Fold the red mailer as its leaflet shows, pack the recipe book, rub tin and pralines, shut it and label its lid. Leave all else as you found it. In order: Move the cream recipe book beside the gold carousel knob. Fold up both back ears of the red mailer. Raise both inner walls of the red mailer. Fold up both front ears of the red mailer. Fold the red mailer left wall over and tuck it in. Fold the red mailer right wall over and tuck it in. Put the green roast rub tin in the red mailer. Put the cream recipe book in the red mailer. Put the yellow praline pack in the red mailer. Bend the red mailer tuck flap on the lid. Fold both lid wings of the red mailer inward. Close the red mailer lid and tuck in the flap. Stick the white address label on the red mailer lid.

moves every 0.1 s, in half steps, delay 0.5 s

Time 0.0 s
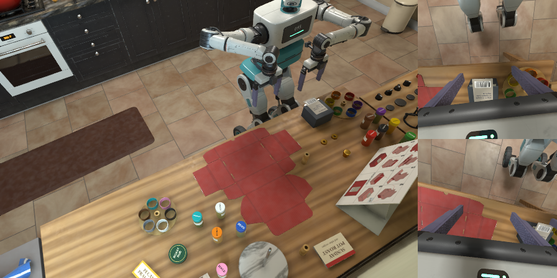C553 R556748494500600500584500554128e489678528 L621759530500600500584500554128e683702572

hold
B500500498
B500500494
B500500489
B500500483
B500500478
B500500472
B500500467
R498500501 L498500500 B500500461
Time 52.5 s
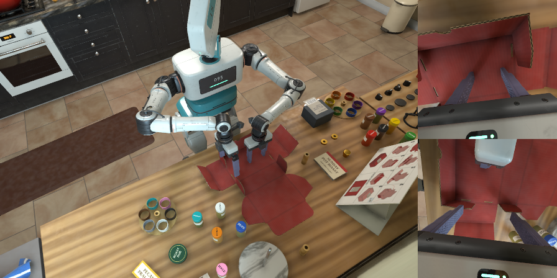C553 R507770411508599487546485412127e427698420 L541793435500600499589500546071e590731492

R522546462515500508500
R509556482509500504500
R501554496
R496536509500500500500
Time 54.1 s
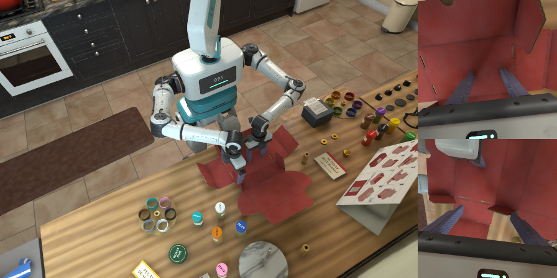C553 R508771407495599510545511412128e440702419 L541793435500600500589500545071e590731492

R477528540
R481528532505500503500
R485528525503500503500
R491528512500500500500
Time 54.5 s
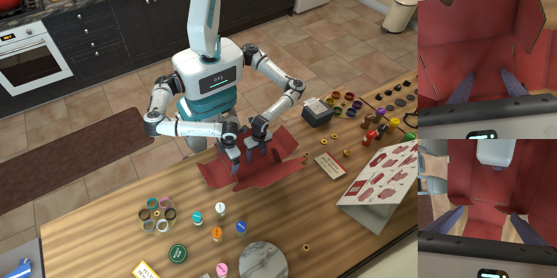C553 R503769419494599513545514412128e434700420 L541793435500600499589500545071e590731492

R498526501494500499500e494498500
R506518483494500499500
R515514465494500499500
R522516456491500496500
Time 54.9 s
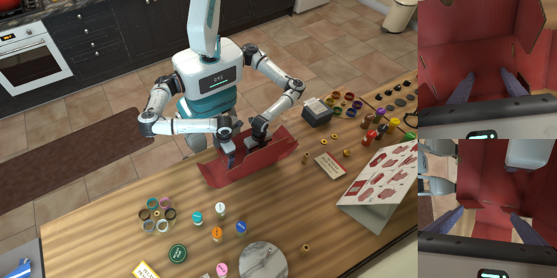C553 R499771427495599512546513412127e428700420 L541793435500600499589500545071e590731492

R522520456491500496480
R511524472
R503528488498500501460
R499532498501500502460
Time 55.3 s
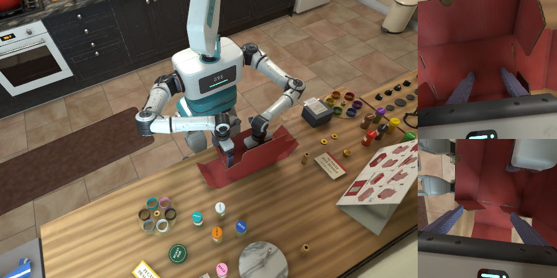C553 R499772426498600506546506411127e426699420 L541793435500600499589500545071e590731492

R498532500503500503460
R499532498501500502477
R499528496
R499528496
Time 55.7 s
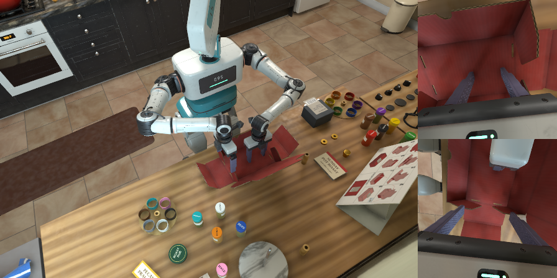C553 R503771419501600500546499411111e427699420 L541793435500600499589500545071e590731492

hold
R497528497
hold
hold
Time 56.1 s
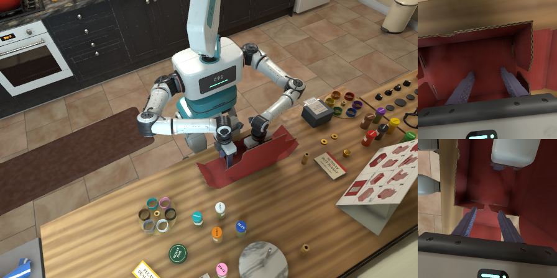C553 R503774419502600499547498411058e427700420 L541793435500600499589500545071e590731492

R496526499503504505492
R496526501503506505485
R495528503507506506500
R493530502509504506500
hold
R496522499503500503500
hold
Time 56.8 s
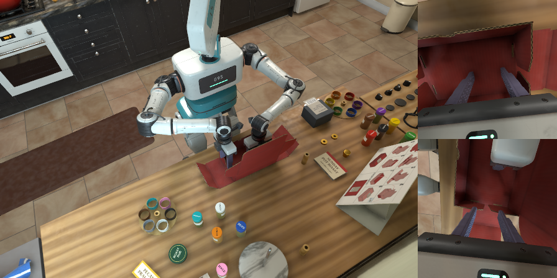C553 R503774419502600499546498411057e427700420 L541793435500600499589500545071e590731492

hold
L506498501502498500469
L508474502
L508450502
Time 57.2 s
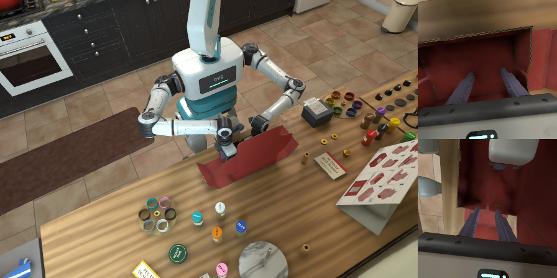C553 R503775420500600502544502410041e428701420 L541793435500600499589500545071e590731492

L510438502
L525424500498500500500
L541412502495500503460e529444522
L563424512484498504460e557450558
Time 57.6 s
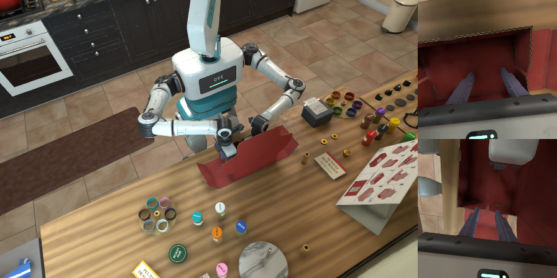C553 R503775420500600503544502410041e428701420 L542792436500600500589500545072e590731492

L585448522475496508500e580476597
L597476531471496509500e585506621
Re502508499 L602496537469496509500e572528636
L604504539469496509500e557536647
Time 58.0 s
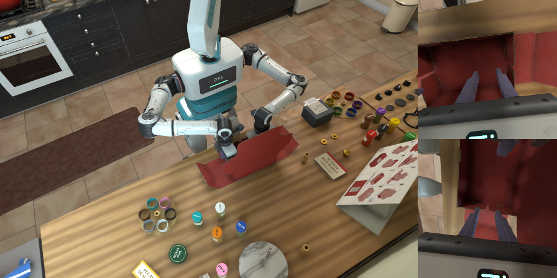C553 R503775420500600503544502410041e428701420 L545779436500600499589500546040e592724493

L606504539471496509500
L606506539471496507500
L602512537471496507500
L588536529471496509500
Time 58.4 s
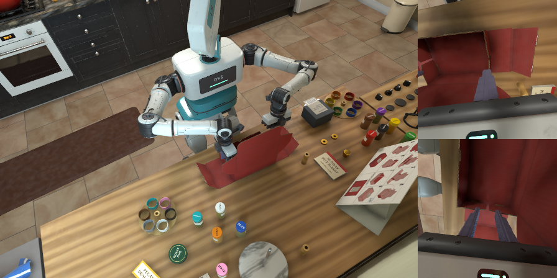C553 R503775420500600503544502410041e428701420 L562766441495598481587513547000e608718513

L568566517471496507500
L537590501483496504500
L507598489
L489570485
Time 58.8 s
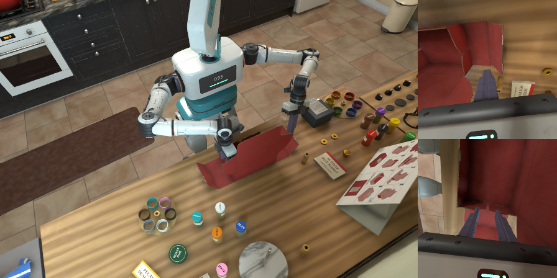C553 R503775420500600503544502410041e428700419 L585766450490590458585530544000e617724546

L483534487
L477510486
L467498483
L458490479500500502500
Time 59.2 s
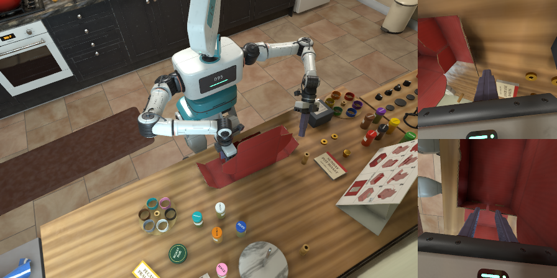C553 R503775420500600502544502410041e428700419 L599779454487580442582542539000e615725568

L455482474499500504510
L455472476499500506500
L458464477496500507535
L468464481495500511500
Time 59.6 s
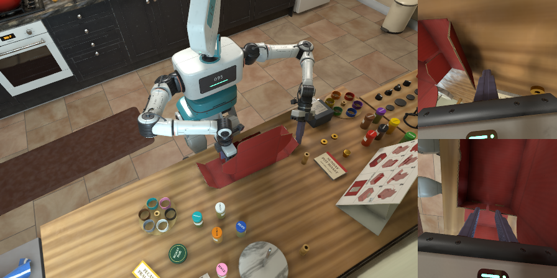C553 R503775420500600503544502410041e428700419 L596789452487580441582542539000e616729565

L473468485495500513532
L473476485493500513500
L466482481493500513500e502500492
L456488476496500509500e502502476
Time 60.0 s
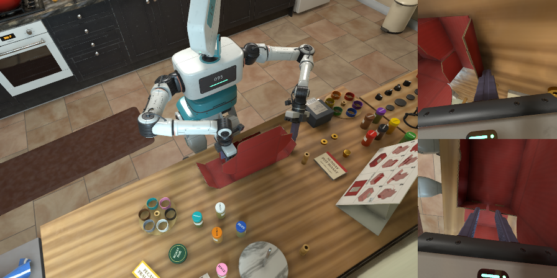C553 R503775420500600503544502410041e428700419 L586784447485579441581545539001e616730559

L449490473e502508461
L445492472500500502500
L447494472
L453500475
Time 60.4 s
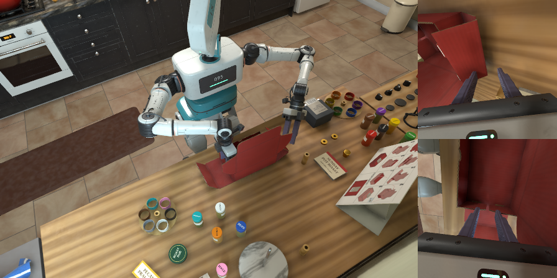C553 R503775420500600503544502410041e428700419 L580777444479575437576553537055e616730558

L458504479
L467508483502502500500
L475508485503500497500
L486512488502498490500
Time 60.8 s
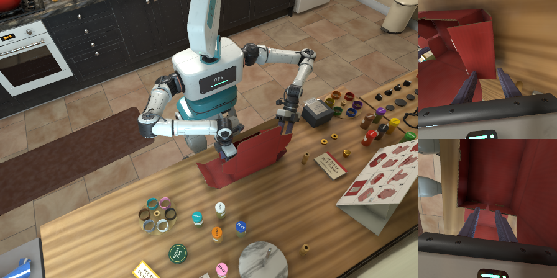C553 R503775420500600502544502410041e428701420 L569774439476572435574557536055e617732550

L494514492500498484500
L499514496501496480500
L499512496501494480500
L499512496501496480500
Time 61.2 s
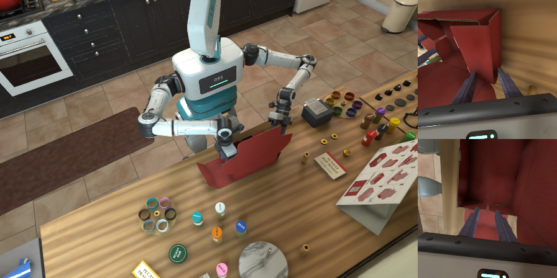C553 R503775420500600502544502410041e428701420 L560774435475573436574557536055e616734541

L501514496501496480500
L501516496499496479500
L499516496500496477495
L499514496500496477500
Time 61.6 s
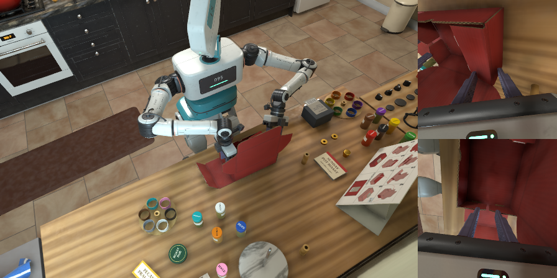C553 R503775420500600502544502410041e428701420 L558776433485575436579548538055e614735535

L501514494499496479500
L501516496499498479500
L503518497500498477490
L507522498497498472490
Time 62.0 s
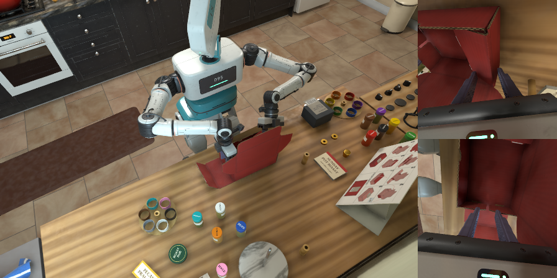C553 R503775420500600503544502410041e428701420 L558778433500576435585535540055e612736528

L505526497495500472490
L510524501494500476490
R498522500 L510522502493500480490
L519526507500494485488
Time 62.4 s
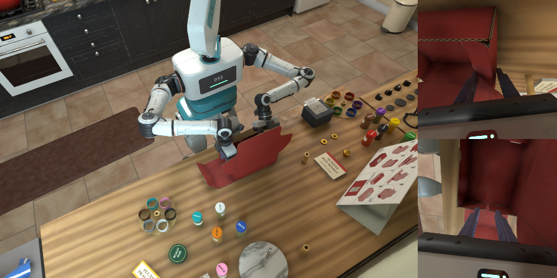C553 R503775420500600502544502410041e428701420 L558781432514574434588521543050e609738520

L521528507504492493500
L521528507505492495500
L521524507
L517524504502498499500e506484501
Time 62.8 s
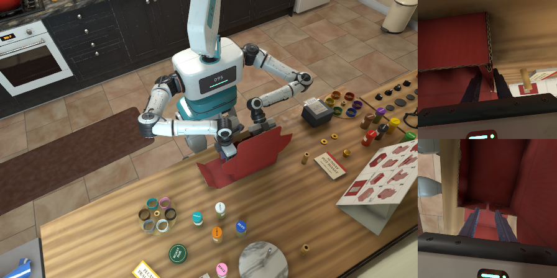C553 R503775420500600502544502410041e428701420 L560784432530566431590504543032e605740515

L515526504500498498500e509470496
L515528504499498498500e505462489
L515528504e504470493
L514526503e503492503
